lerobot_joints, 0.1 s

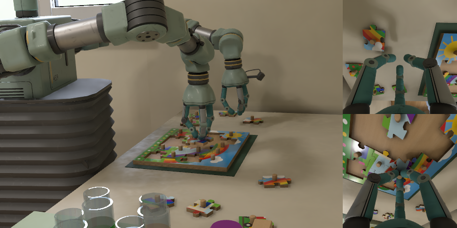R joints 104 5 -117 86 -95 77 -114, 499 22 62, 0 0 -100, 97 -23 0, 7, tips 0 -11 146, 9 5 146, -11 6 146. L joints 96 40 -109 73 -108 86 -65, 610 313 59, 8 -1 -100, 32 -95 3, 22, tips 0 19 147, 16 -9 146, -17 -10 146. Torso joints 251. Base. Camera 600 -1228 439, -14 96 -24, 99 13 -5
{"right_j1.pos": 103.7, "right_j2.pos": 4.6, "right_j3.pos": -117.4, "right_j4.pos": 86.4, "right_j5.pos": -95.3, "right_j6.pos": 77.5, "right_j7.pos": -113.8, "right_grip.pos": 5, "right_thumb_x.pos": 0.0, "right_thumb_y.pos": -11.3, "right_thumb_z.pos": 146.2, "right_index_x.pos": 9.1, "right_index_y.pos": 5.1, "right_index_z.pos": 146.4, "right_middle_x.pos": -10.7, "right_middle_y.pos": 6.2, "right_middle_z.pos": 146.5, "left_j1.pos": 96.1, "left_j2.pos": 39.8, "left_j3.pos": -109.1, "left_j4.pos": 73.0, "left_j5.pos": -108.3, "left_j6.pos": 86.3, "left_j7.pos": -64.7, "left_grip.pos": 15, "left_thumb_x.pos": 0.0, "left_thumb_y.pos": 18.7, "left_thumb_z.pos": 146.5, "left_index_x.pos": 16.3, "left_index_y.pos": -9.3, "left_index_z.pos": 146.3, "left_middle_x.pos": -16.6, "left_middle_y.pos": -9.8, "left_middle_z.pos": 146.4, "t1.pos": 251.0, "forward.pos": 0.0, "left.pos": 0.0, "turn_left.pos": 0.0}

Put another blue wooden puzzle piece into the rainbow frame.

{"right_j1.pos": 102.3, "right_j2.pos": -0.1, "right_j3.pos": -116.9, "right_j4.pos": 80.6, "right_j5.pos": -94.4, "right_j6.pos": 77.6, "right_j7.pos": -126.6, "right_grip.pos": 0, "right_thumb_x.pos": 0.0, "right_thumb_y.pos": -3.5, "right_thumb_z.pos": 142.4, "right_index_x.pos": -1.7, "right_index_y.pos": -1.1, "right_index_z.pos": 139.8, "right_middle_x.pos": 0.8, "right_middle_y.pos": -0.2, "right_middle_z.pos": 140.0, "left_j1.pos": 92.7, "left_j2.pos": 35.6, "left_j3.pos": -108.9, "left_j4.pos": 52.1, "left_j5.pos": -104.3, "left_j6.pos": 86.0, "left_j7.pos": -81.3, "left_grip.pos": 15, "left_thumb_x.pos": 0.0, "left_thumb_y.pos": 18.8, "left_thumb_z.pos": 146.5, "left_index_x.pos": 16.2, "left_index_y.pos": -9.2, "left_index_z.pos": 146.3, "left_middle_x.pos": -16.4, "left_middle_y.pos": -9.8, "left_middle_z.pos": 146.4, "t1.pos": 251.0, "forward.pos": 0.1, "left.pos": 0.2, "turn_left.pos": 0.0}
